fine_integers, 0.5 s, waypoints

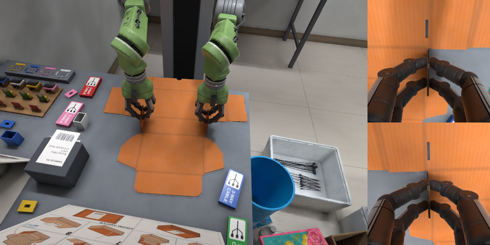R 619 -115 59, 0 0 -100, 0 100 0, 0, tips 19 -7 146, 18 6 146, -18 7 146, -18 -7 147. L 618 110 58, 0 0 -100, 0 100 0, 0, tips 18 6 146, 18 -8 146, -18 -8 146, -18 6 146. Base. Camera 1104 37 634, -62 -1 -79, -6 100 3
61947,-11484,5875,0,31399,54,0,1868,-707,14590,1842,644,14629,-1842,656,14633,-1842,-681,14671,61838,11034,5823,9,-31413,14,0,1832,558,14641,1842,-777,14608,-1842,-769,14630,-1842,597,14552,0,0,0

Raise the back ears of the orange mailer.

61837,-11448,5960,-17,31404,52,47,1869,494,13982,1842,-1368,13603,-1842,-1365,13604,-1842,1422,13618,61752,11068,5904,39,-31424,14,0,1841,-745,13983,1842,1072,13658,-1842,1073,13683,-1842,-1006,13749,-4879,6367,-591
